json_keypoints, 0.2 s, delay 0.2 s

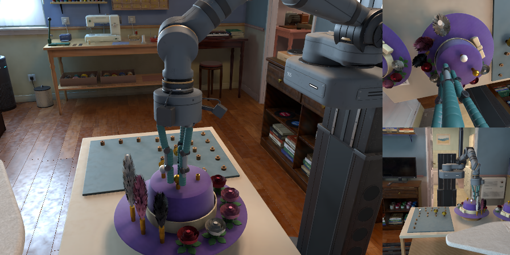R 548 229 942, 3 7 -100, 45 -89 -5, 18. Camera 652 831 1336, -20 -89 -41, -98 22 0
{"arm": {"points": [545.0, 220.8, 1061.7, 539.8, 246.1, 943.0, 556.9, 212.6, 941.1]}}

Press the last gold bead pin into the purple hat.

{"arm": {"points": [545.5, 222.5, 1044.9, 542.1, 242.8, 925.9, 554.6, 218.3, 924.6]}}
